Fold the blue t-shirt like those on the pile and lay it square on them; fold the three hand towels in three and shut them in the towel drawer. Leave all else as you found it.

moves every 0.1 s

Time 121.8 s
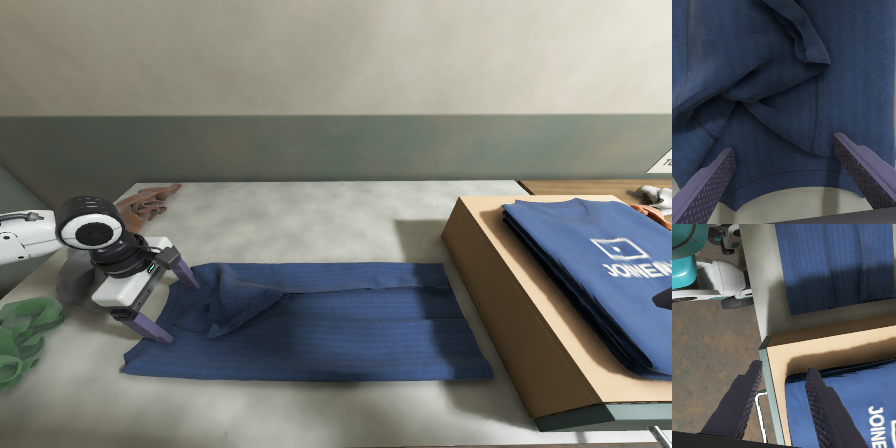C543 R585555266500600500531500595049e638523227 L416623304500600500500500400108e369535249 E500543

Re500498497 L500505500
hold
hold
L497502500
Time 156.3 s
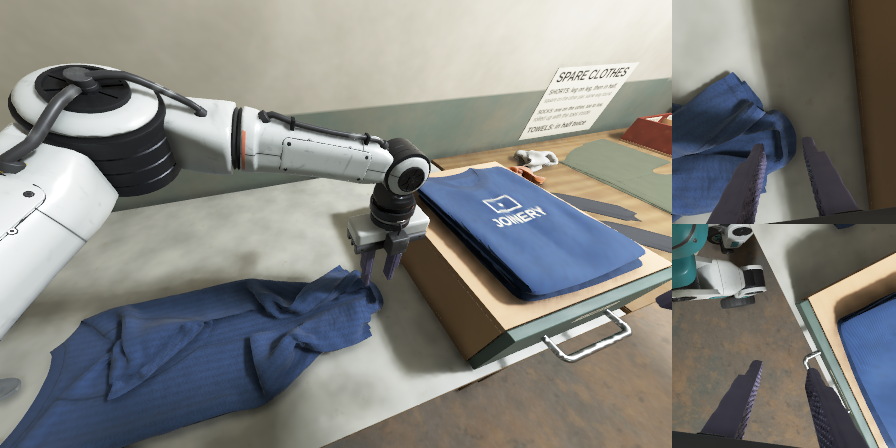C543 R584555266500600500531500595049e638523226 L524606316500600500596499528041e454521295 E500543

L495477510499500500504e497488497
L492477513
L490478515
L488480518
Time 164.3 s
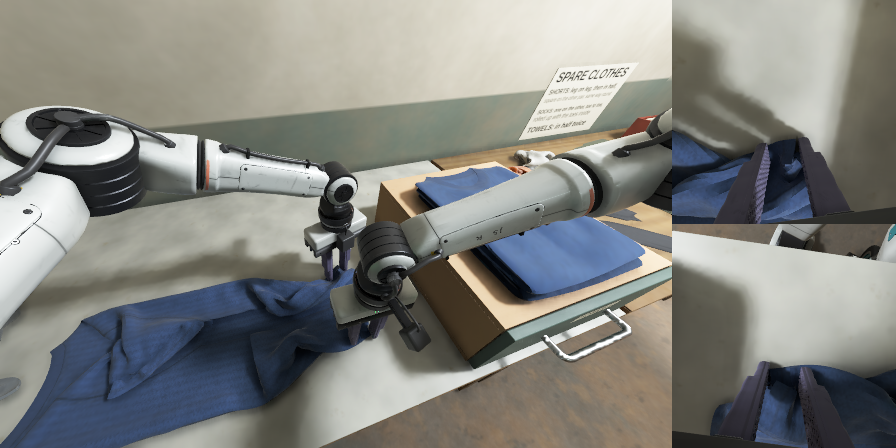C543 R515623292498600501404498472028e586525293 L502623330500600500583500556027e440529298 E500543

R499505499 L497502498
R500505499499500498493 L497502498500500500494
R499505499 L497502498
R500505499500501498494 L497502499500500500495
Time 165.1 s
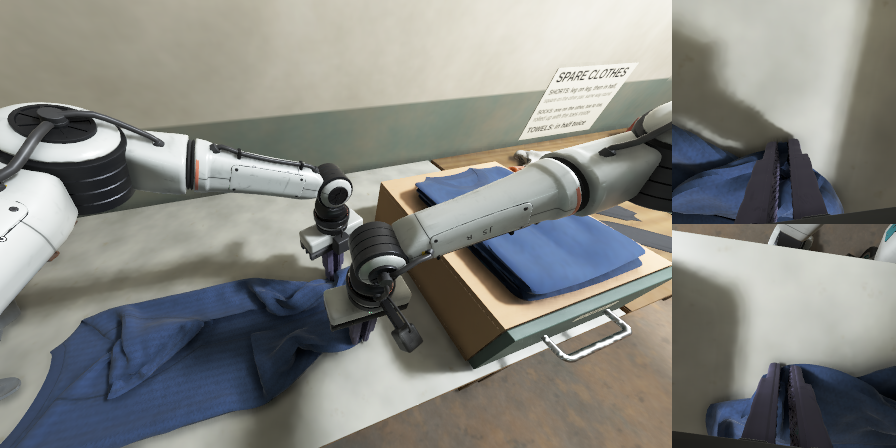C543 R513623291499600500404499471006e583525294 L500623329501600500582499557007e437528298 E500543

R499505498 L496503498
R499505499 L496502498
R499505499 L496502498
R498505498
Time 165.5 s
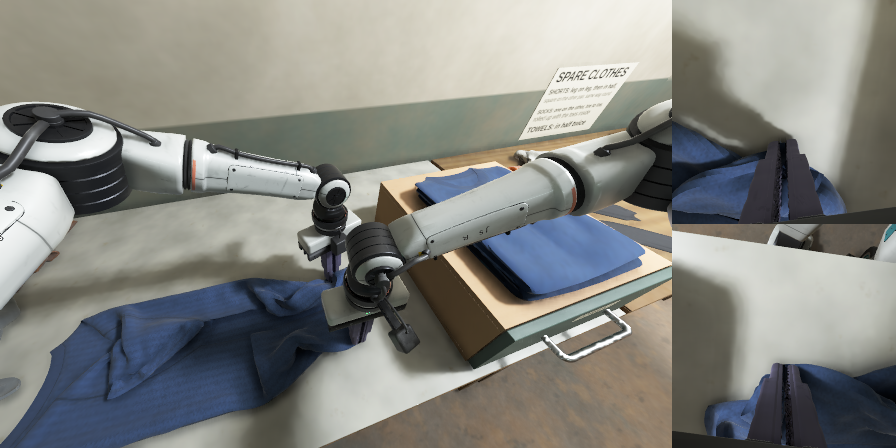C543 R513623291499600501404500472005e582525294 L499623328500600500582500557007e436528298 E500543

L498502499
hold
L498502500
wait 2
R500501498 L500498501500501500500
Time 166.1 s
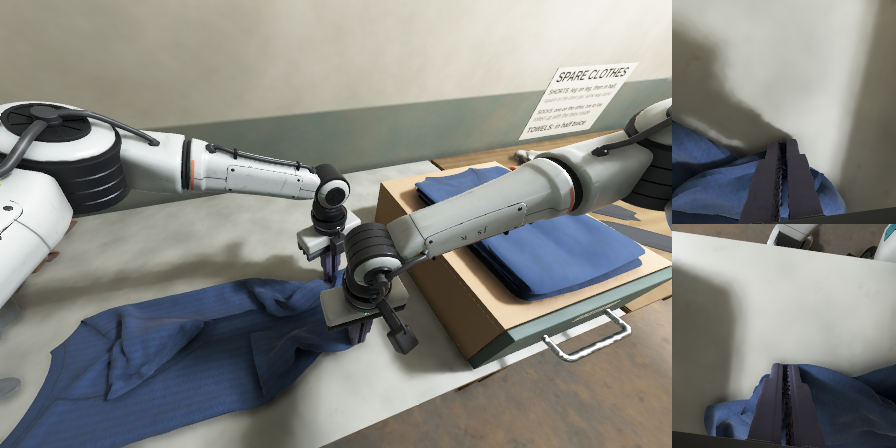C543 R513623291500600501404500472005e582525295 L499623328500600500582500557007e436528298 E500543

R501497498 L500494502500502500500e501493499
R503490498500500500495 L502488503500503500500
R505484498500500500500 L505483503500504500500
R507483498 L505483504500505501500
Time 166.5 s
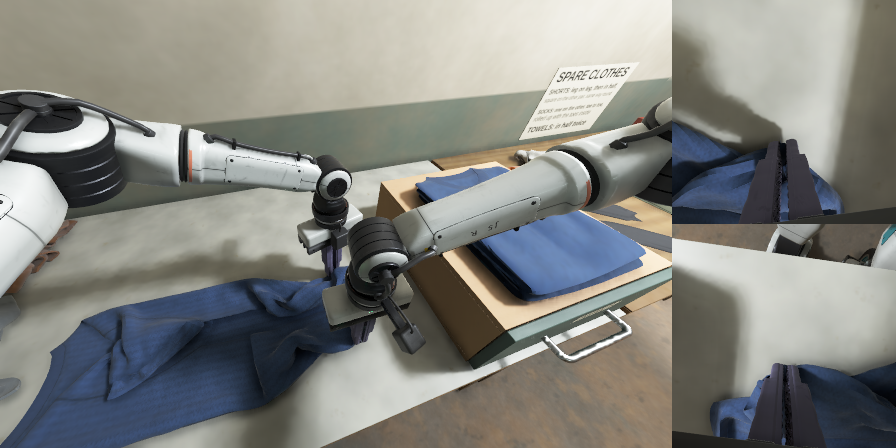C543 R514619290500600500404500472003e584523293 L500619329501600500585500553007e437525297 E500543

R507484499 L506484505500505500500
R507486498 L506485506500505500500
R508487498 L507486506500505500500
R509488498 L508488506500505500500
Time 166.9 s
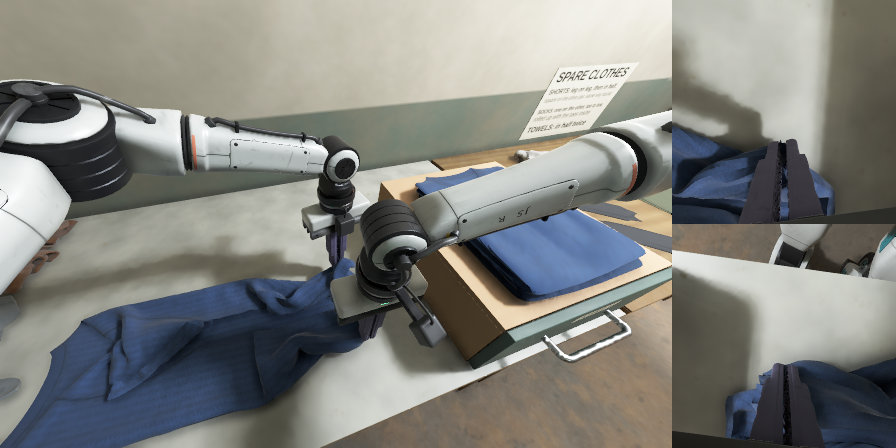C543 R517612289500600500404500472003e588519291 L503612331500600500589500546007e439524297 E500543

R510488498 L509489507500505500500
R511488498 L510489508500505500500
R512489498 L510489508500505500500
R513490498 L511490508501505500500
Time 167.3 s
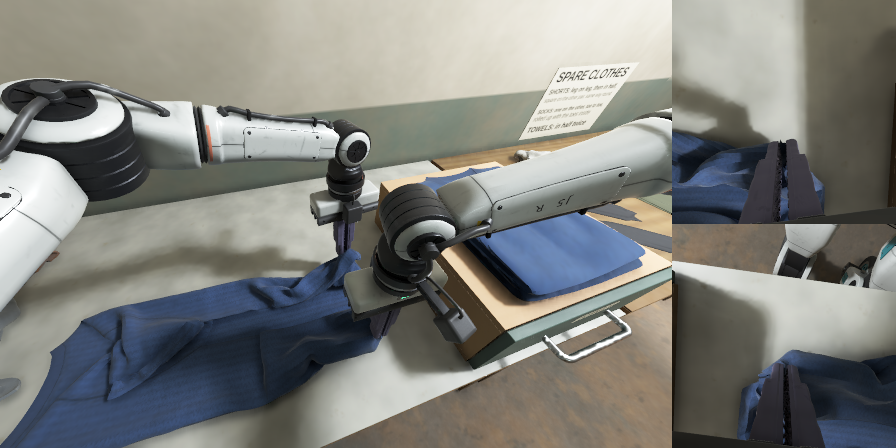C543 R522607288499600500404500472003e594517287 L507607335500600499592500539007e444523297 E500543

R514491497 L513491509501506500500
R515491497e513494490 L513491510500506500500
R515492498e514493489 L513492510500505500500
R512494498 L512494509501504500500
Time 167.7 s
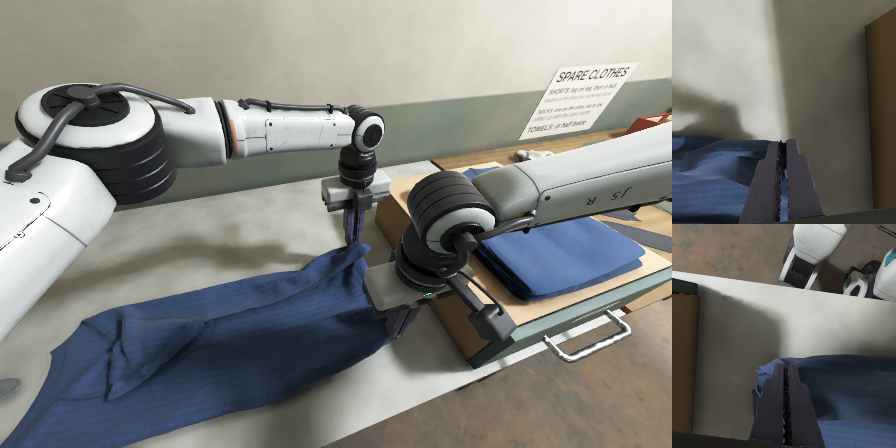C543 R529603287499600500404500472003e601514283 L513603339500600500595500531007e452524296 E500543

R509496499 L509496506500503500500
R505499499 L504498504
R502500500
R500500500500500499500 L500500500501500500500
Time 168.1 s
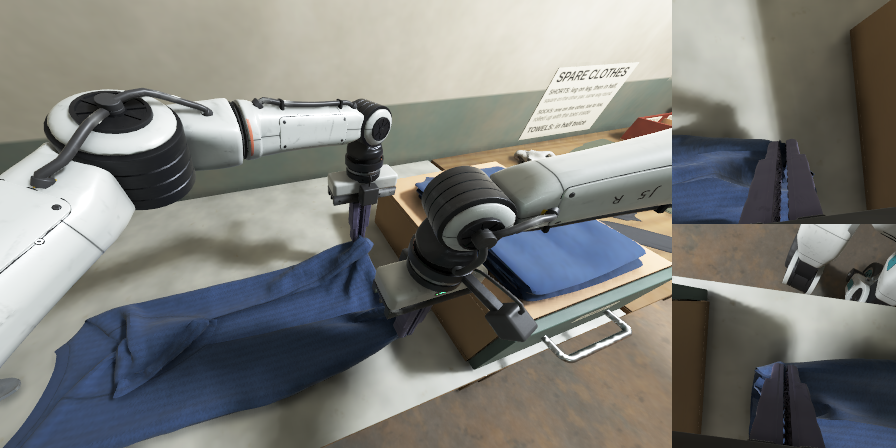C543 R531602286500600500404500472003e604514281 L515602341500600500596500528007e455525296 E500543

hold
hold
hold
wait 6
R500498500 L500499500
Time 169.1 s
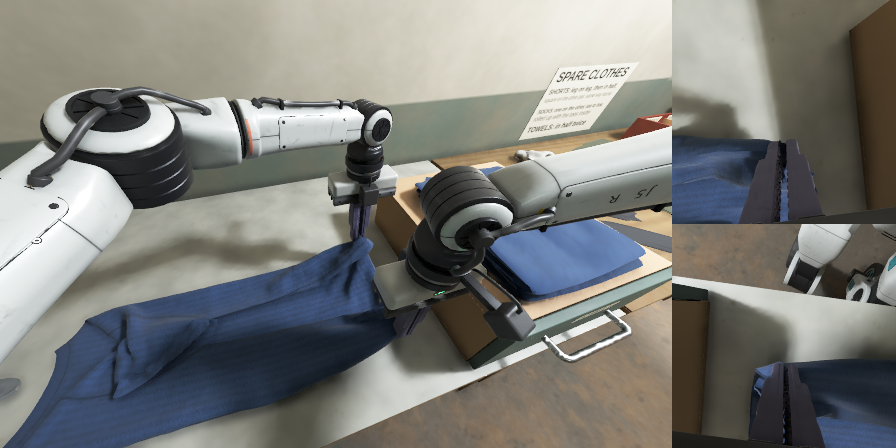C543 R531602287500600500404500472003e603514281 L515602341500600500596500528007e455525296 E500543

R500493500e501494500 L500493500e501491499
R500485500e501486500 L500484500e501483499
R500478500e501480499 L500478500e501479500
R500476500e501479499 L500477500e501480500
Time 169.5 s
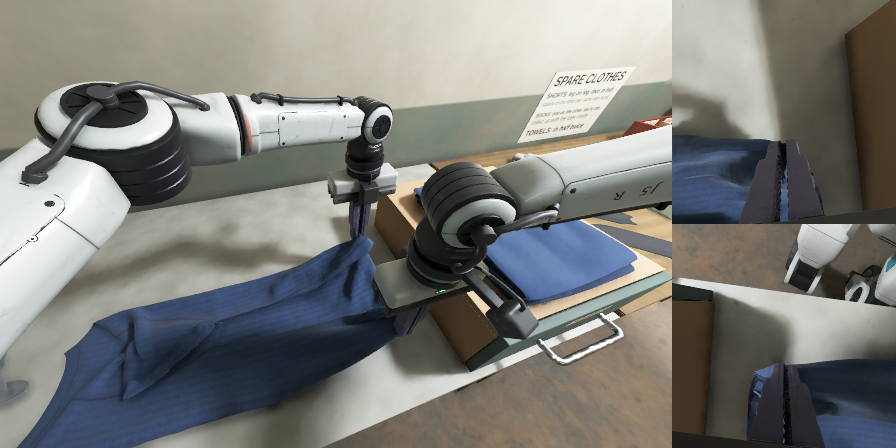C543 R531600287500600500404500472003e603513281 L515600341500600500596500528007e455524296 E500543

R500480500e501480499 L500480500e501481500
R500483500e500482500 L500483500e501483500
R500483500e500483500 L500483500e500483500
R500484500e500484501 L500484500e500484500
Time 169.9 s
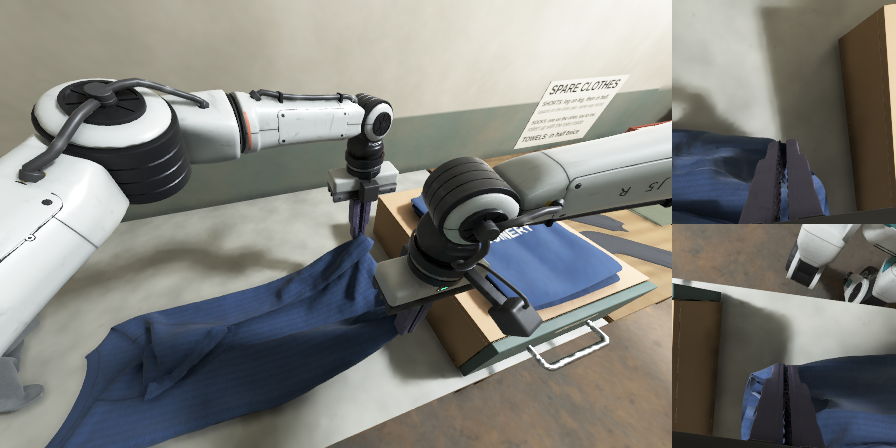C543 R531599286500600500404500472003e603513281 L515599341500600500596500528007e455523296 E500543

R500484500e500483500 L500483500e500483500
R500484500e500483500 L500484500e500484500
R500489500e500486502 L500489500e501486501
Re500492502
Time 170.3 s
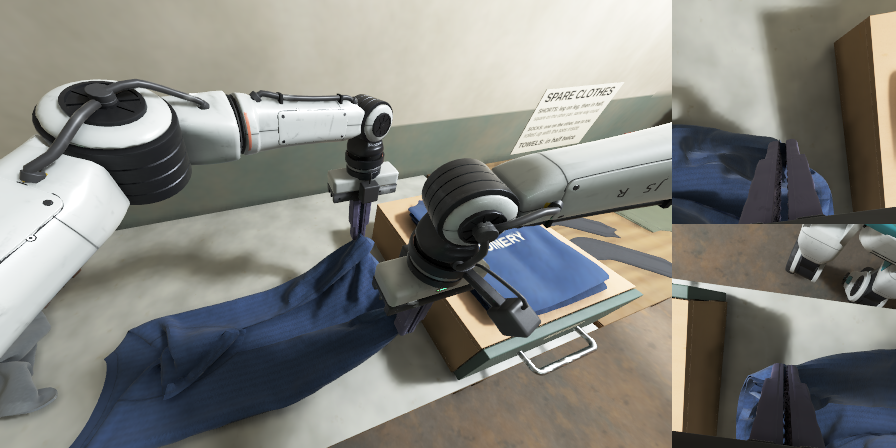C543 R531601287500600500404500472003e603514281 L515601341500600500596500528007e455524296 E500543

hold
L500501500
hold
hold
hold
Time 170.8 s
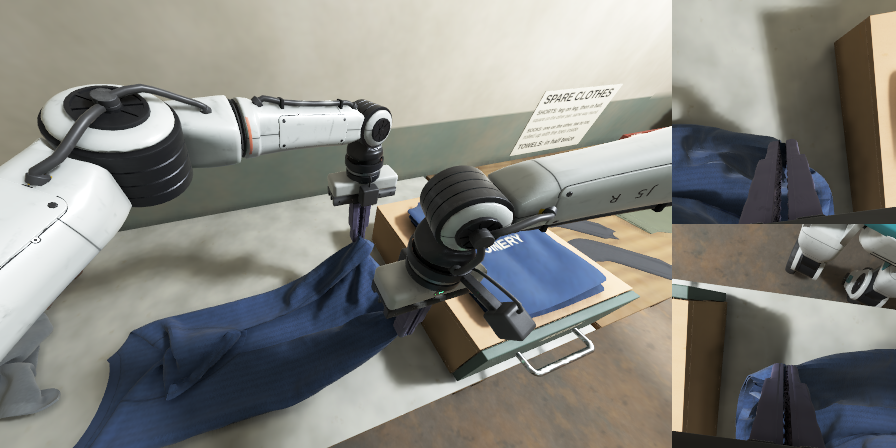C543 R531602287500600500404500472003e603514281 L515602341500600500596500528007e455524296 E500543

hold
hold
R503495500500500499500 L503495501500500498500
R506490501501500497500 L506490502501500496500
R509485501501500496500 L508485504502500493500
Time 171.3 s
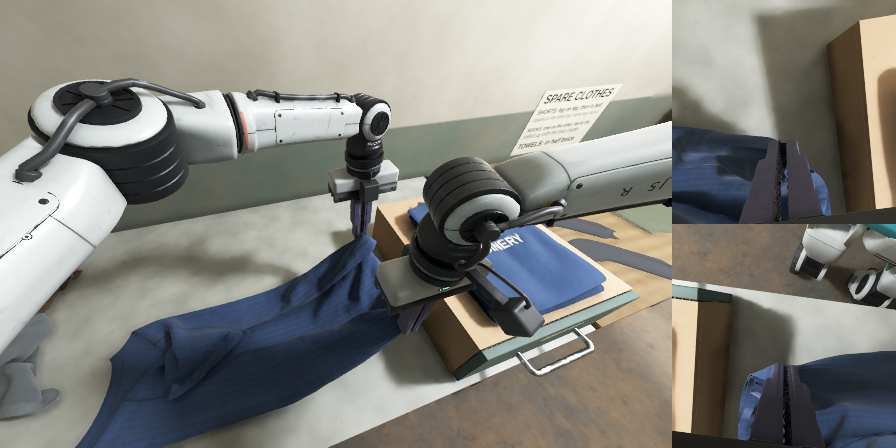C543 R533599287503600501404503472003e603512281 L517599341505600501596495528007e454524296 E500543

R510481501501500494500 L509481505502500491500
R510479501502500493500 L509479505502500491500
R510480501502500493500 L509479505503500491500
R509479501502500494500 L508478504503500490500
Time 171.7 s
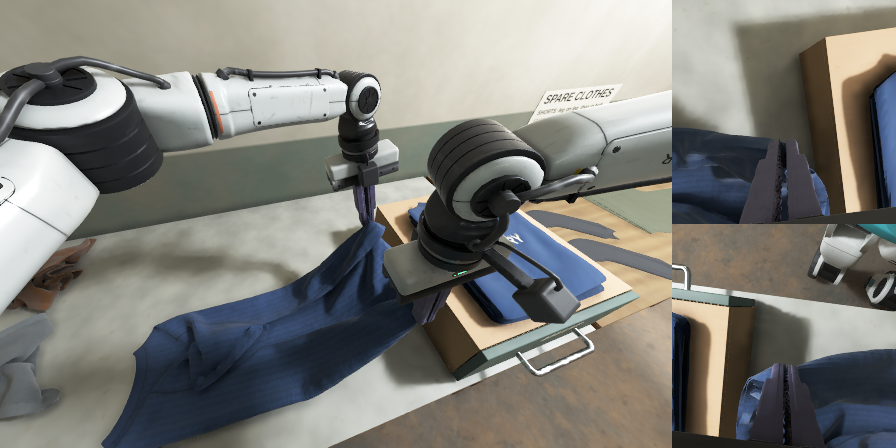C543 R537590287512599504405513472003e602507279 L521589344519598506594481528006e448521296 E500543

R507479501501500494500 L506478502502500491500
R505479501501500495500e494485495 L504479502502500493495e488490498
R504478502501500497500 L504479502502500494500
R504478501501500497500 L504478501501500495500
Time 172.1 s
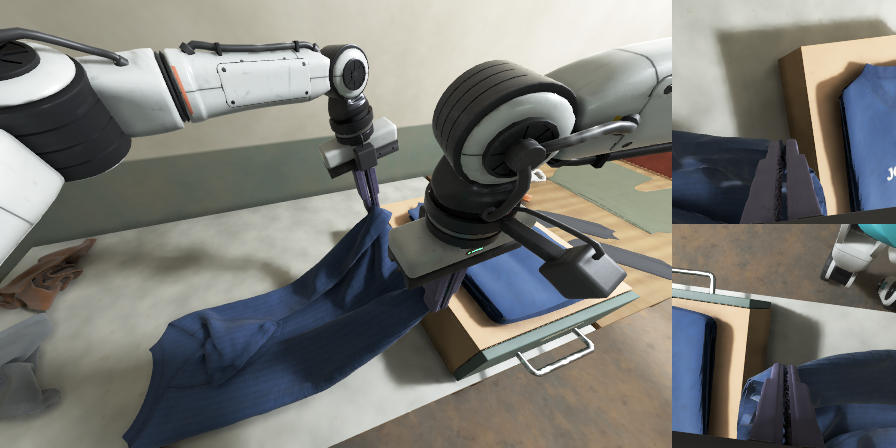C543 R540580288518598505406519472003e601501276 L523580344529595508591470527006e443517295 E500543

R503479501501500497500 L503478501501500495500
R502478501501500497500 L503478501501500495500
R503478501500500497500 L503478500501500495500
R502478501500500498500e497489493 L502477500501500495500
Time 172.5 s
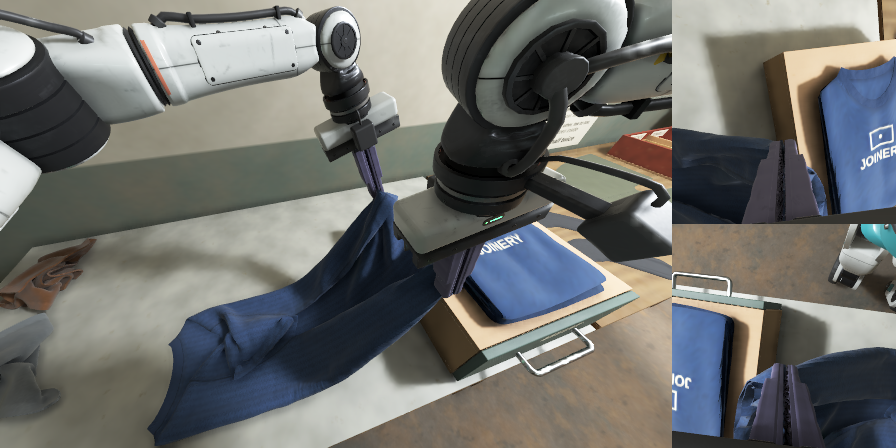C543 R541570288522597506407523472003e600498274 L524570345536593510589463527004e439515294 E500543

R502478500501500498500 L501478500501500496500
R501482500501500497500 L501482500501500496500
R500488500 L500487501501500497500
R500494501 L500494501e498495498
